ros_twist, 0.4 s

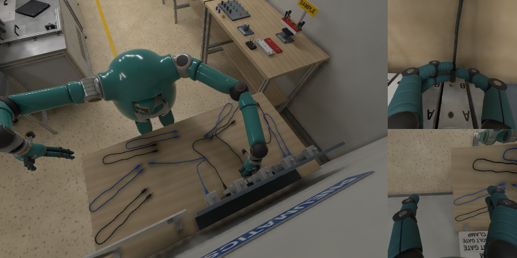R 315 -464 255, 0 0 -100, 0 100 0, 126, tips 0 -75 146, 12 74 147, -12 74 147. L 660 359 36, 18 0 -98, -2 100 0, 5, tips 0 13 130, 12 -7 131, -12 -10 131. Base. Camera 750 -22 974, -42 20 -88, 40 92 2

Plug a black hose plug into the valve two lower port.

right_twist: {linear: {x: 0.000, y: 0.000, z: 0.000}, angular: {x: 0.00, y: 0.00, z: 0.00}}
right_gripper: {position: 0.126}
right_thumb: {thumb_x: 0.000, thumb_y: 0.000, thumb_z: 0.000}
right_index: {index_x: 0.000, index_y: 0.000, index_z: 0.000}
right_middle: {middle_x: 0.000, middle_y: 0.000, middle_z: 0.000}
left_twist: {linear: {x: 0.019, y: -0.001, z: 0.006}, angular: {x: 0.00, y: 0.00, z: 0.00}}
left_gripper: {position: 0.000}
left_thumb: {thumb_x: 0.000, thumb_y: -0.007, thumb_z: -0.002}
left_index: {index_x: 0.000, index_y: 0.002, index_z: -0.002}
left_middle: {middle_x: 0.000, middle_y: 0.005, middle_z: -0.002}
cmd_vel: {linear: {x: 0.000, y: 0.000}, angular: {z: 0.000}}
